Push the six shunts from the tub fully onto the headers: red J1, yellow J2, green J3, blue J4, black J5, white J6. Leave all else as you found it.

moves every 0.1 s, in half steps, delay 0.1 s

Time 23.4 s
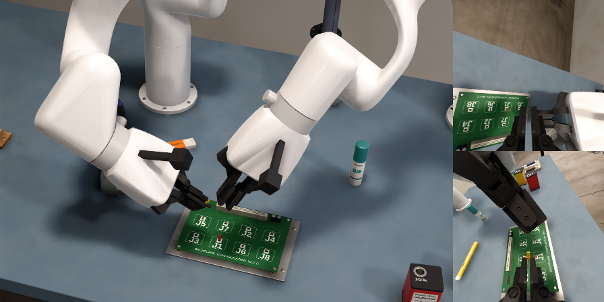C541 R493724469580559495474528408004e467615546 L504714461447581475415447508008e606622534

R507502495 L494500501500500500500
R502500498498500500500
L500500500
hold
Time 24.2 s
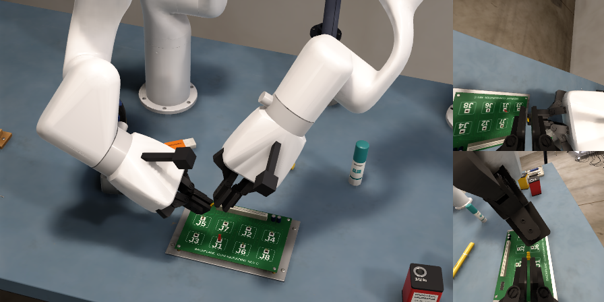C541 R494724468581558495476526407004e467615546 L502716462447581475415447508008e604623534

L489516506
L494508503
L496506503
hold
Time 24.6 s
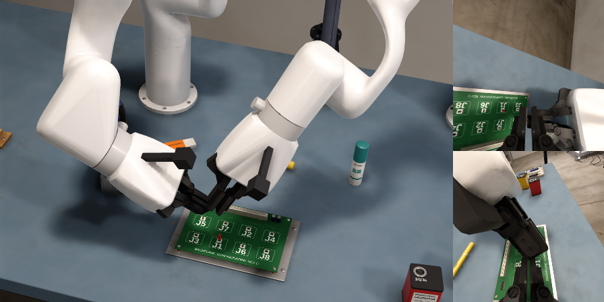C541 R494724468581558495476526406004e467615546 L501718463447581475415447508008e602625533

hold
hold
L500500500500500500492
hold
hold
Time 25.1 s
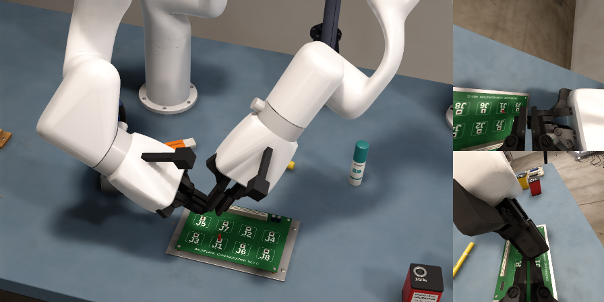C541 R494724468581558495476526407004e467615546 L501718463447581475415447508004e602625533

hold
hold
hold
R500500500500500500510
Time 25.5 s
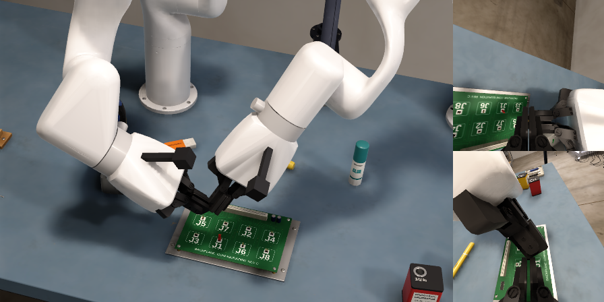C541 R494724468581558495476526407004e467615546 L501718463447581475415447508001e602625533

R500502500500500500506
hold
hold
hold
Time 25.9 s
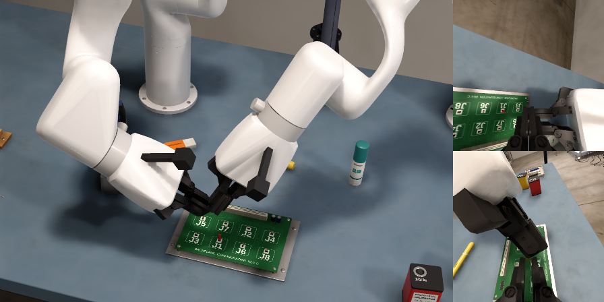C541 R494724468581558495476526407012e467615546 L501718463447581475415447508001e602625533

hold
hold
hold
R492498503 L502498500
R479500505 L504496499
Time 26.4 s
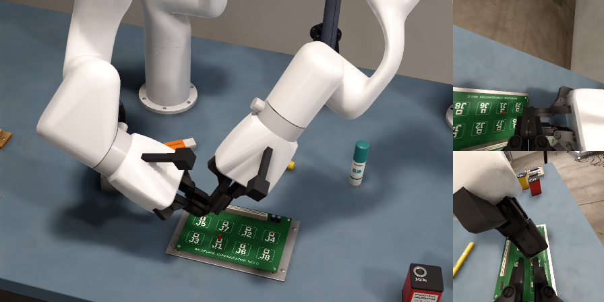C541 R493724468581558495476526406012e467615546 L501718463447581475415447508001e602625533

R456500513490492512500 L509496503495510497500
R431500521469480531500 L512504512489528494500
R414496534449464551500 L520514523482552489500
R404500548443454564500 L529524530473576486500
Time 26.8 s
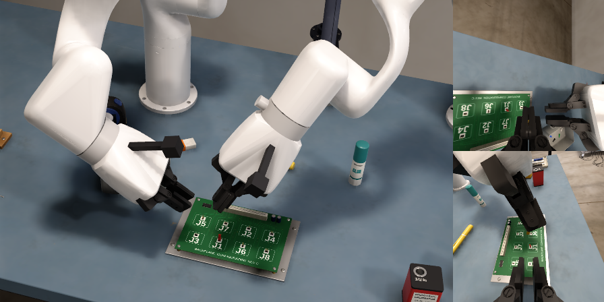C541 R481724472570571492485503401012e468612554 L503719466447582479416452527001e606624531

R409504561447444571500 L534530533468590487500
R410506567451438575500 L534534535466598489500
R419510574462432577500 L530536534466600493500
R425514575472430577500e545504604 L528536526465598498500
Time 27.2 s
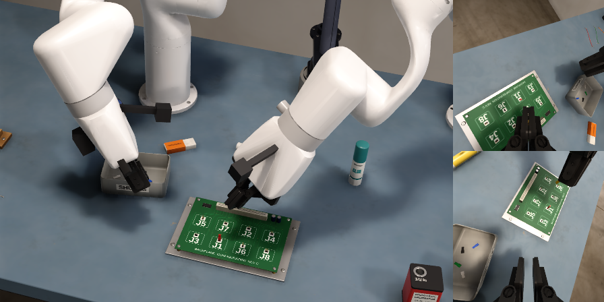C541 R463725485533593485533474409012e474609576 L510725472445583494450472582001e616624522

R435518575480432576500 L524540522466596501500
R446520567489438569500 L517540519468588505500
R462520553495450554500 L512536510475576506500e528536449
R477520536500466538500 L507532503479560507500
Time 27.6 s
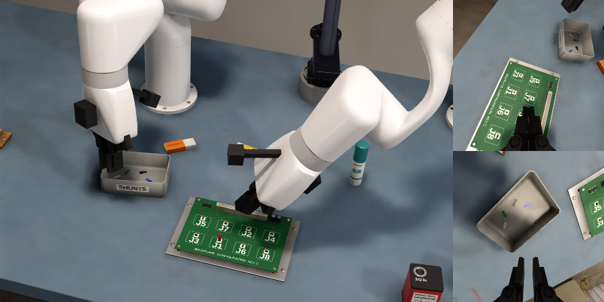C541 R451729500493598481578493438012e483611591 L514734476445582511512495599001e623630511

R487518522502480524500 L502526498485542507500
R495508509 L502522500494522503500
R498502502501498504500 L498510498
L500504500
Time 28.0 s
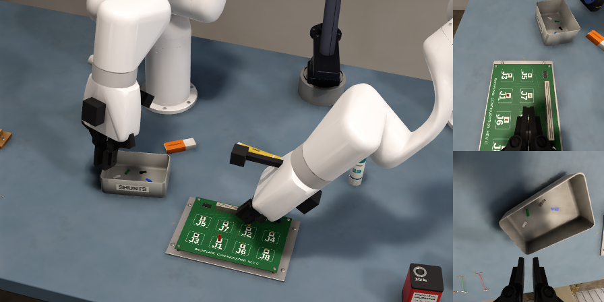C541 R450731501487597481582500443012e485612592 L514737476445582515526500596001e625635506

hold
hold
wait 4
L500502502
L501502506
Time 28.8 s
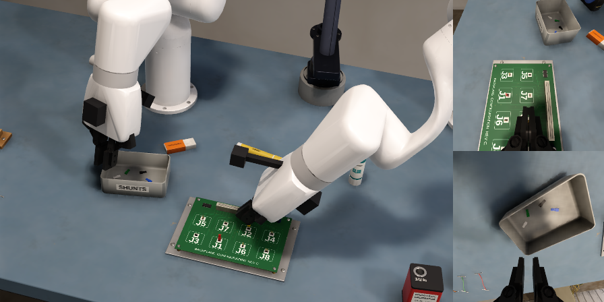C541 R450731501487597481582500442012e485612592 L514737476445582515526500597001e625635506

L501504506
hold
L500502498
L500504500
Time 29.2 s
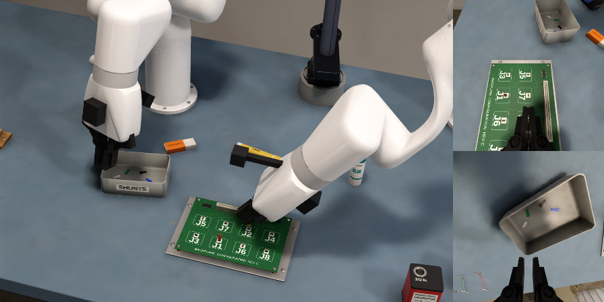C541 R450731501487597481582500442012e485612592 L514738477445582515526500596001e625635506

L502506500
L502508500
hold
hold
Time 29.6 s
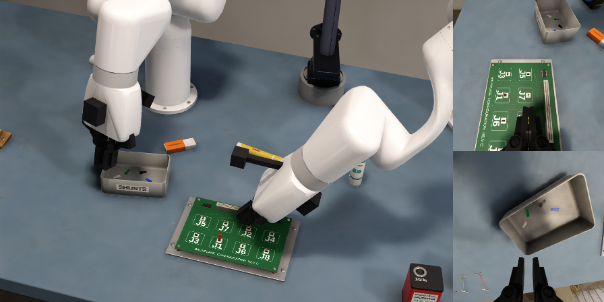C541 R450731502487597481582500442012e485612592 L514739477445582515526500597001e625635506

hold
L502506500
L502508502
L502510502
L502512502
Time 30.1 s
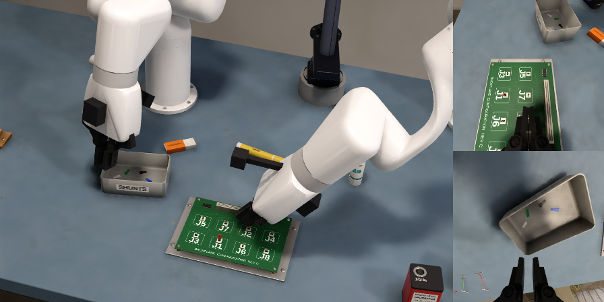C541 R450731502487597481582500442012e485612592 L514739477444582515526500597001e625636506

hold
hold
R511508516 L502506502500500500510
R524516533 L500504500500500500506
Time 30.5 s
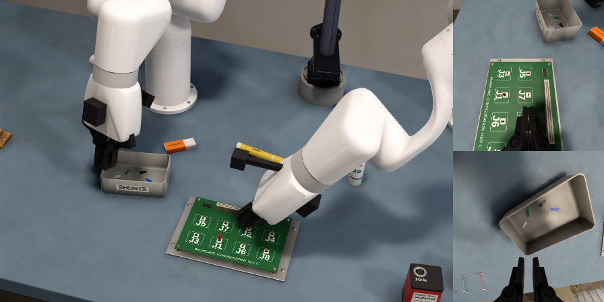C541 R451731502487597481582500442012e486612593 L514740477444582515526500597001e625636506

R532522546 L500502500
R528520538
R519530527
R508538509
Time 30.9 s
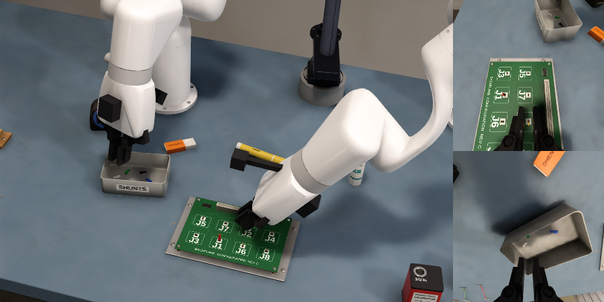C541 R456736510486597481582500442012e487614599 L514740477444582515526500597012e625636506

R500544500 L500498500
R498546500 L500496500
R500534500 L500484500
R502520500498500500488 L500472500502494498497
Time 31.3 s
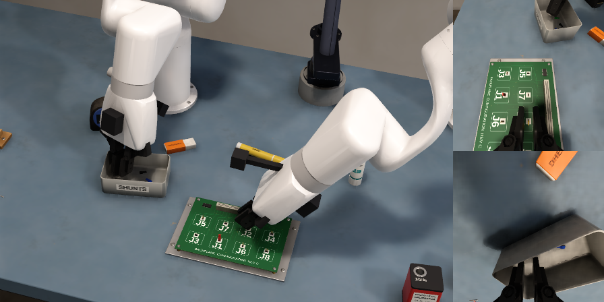C541 R456744510487597482582500442012e483610583 L514739477444582515526500597012e625635506

R502508498 L498458498511470494500
L500454498523442490500
L496450488529420491500
L495448479533408493500
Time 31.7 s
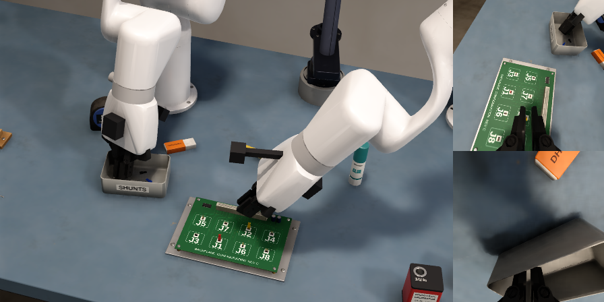C541 R457745510487597481582500442005e483610580 L514729475445583504484484597008e622627515

L489452469534404497500
L488452463535400500500
L484456462535402504500
L483456456532404509500
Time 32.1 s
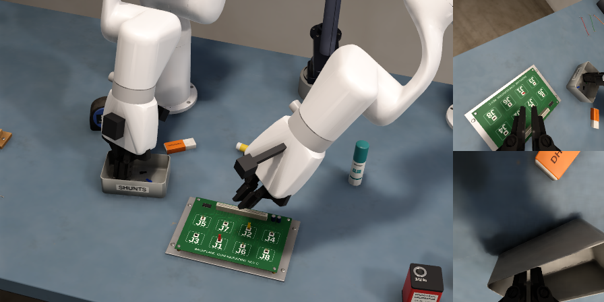C541 R457745510487597481582500442004e483610581 L511719468446584488428462558008e615622527

L483464458528412510500
L484472466522428511500
L487478472516446510500
L495488479511464508500
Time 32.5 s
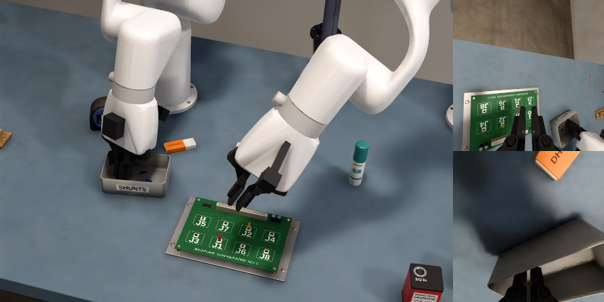C541 R457745510487597481582500442004e483610581 L508714461448583477414451517008e609621533

L496496490507482503500
hold
L500500498498498500500
L500500500
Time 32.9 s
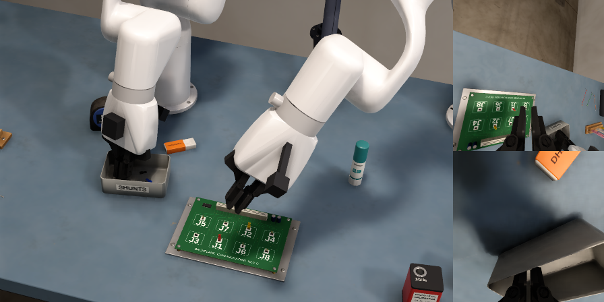C541 R457745510487597481582500442004e483610581 L508714460449582475414449508008e608621534

hold
hold
R498490500
R498476500
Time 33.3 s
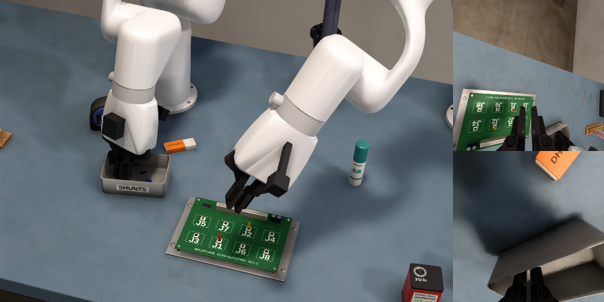C541 R456744510486597481582500442004e483610582 L508714460449582474414449509008e608621534

R500448498
R503428495501504496500e528536623
R516422473501524471500e503526583
R534432450504548447500
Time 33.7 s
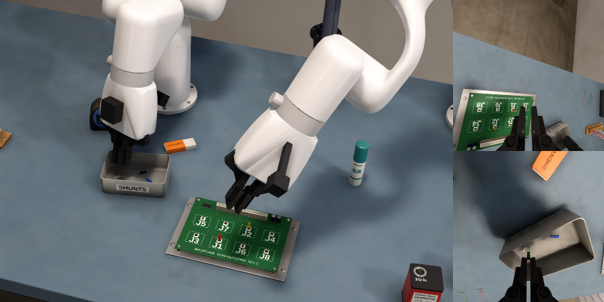C541 R458733508491598481578495438004e486615602 L508714460449582474414449509008e608621534

R551448425509564430500
R563466413516570424500
R570480408526570423500
R576488405534568424500
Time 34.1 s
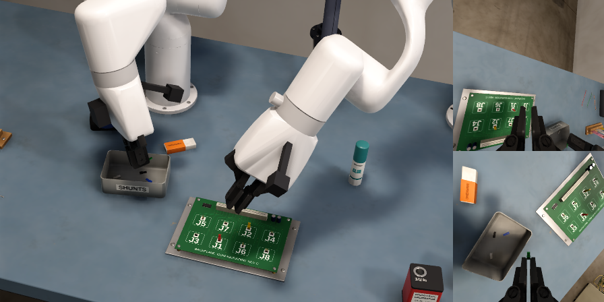C541 R470725493532594486532475409004e476610585 L508714460449582474414449509008e608621534

R578492406543564426500
R581496410547558430500 L498500500
R578498418549550437500 L486498502
R568500432546540446500 L475496506
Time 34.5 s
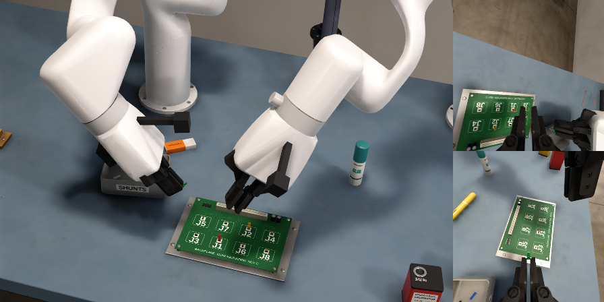C541 R487724474571570493483507402004e470611558 L506713460449582474414449509008e608621534

R553500453536528460500 L475498508
R538502470526518472500 L485504505
R522502484514510484500 L492506503
hold
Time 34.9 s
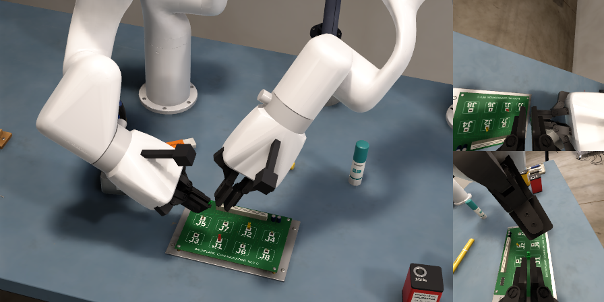C541 R494724468581558495476526407004e468615545 L503714462449582474414449509008e605623534

L498498500
hold
hold
L495512505
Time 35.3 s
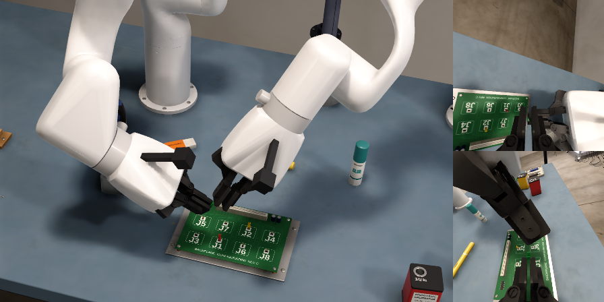C541 R494724468581558495475526407004e468615545 L503714461449582474414449509008e605623534

L487520508
L486526512
L489514506
L496510501
